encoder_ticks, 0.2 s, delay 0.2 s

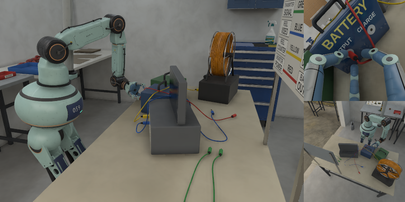R joints -58 63 115 87 -85 161, 384 221 47, 86 -48 -18, -32 -21 -92, 31, tips 0 -23 147, 21 12 147, -20 12 147. Torso joints 297. Base. Camera 774 -1035 493, -25 91 -34, 96 27 0
1385,2768,3352,3042,1082,3881,31,0,-23,147,21,12,147,-20,12,147,297,0,0,2048

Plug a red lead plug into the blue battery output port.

1360,2763,3356,3067,1080,3881,33,0,-24,147,21,14,147,-20,12,147,297,0,0,2048
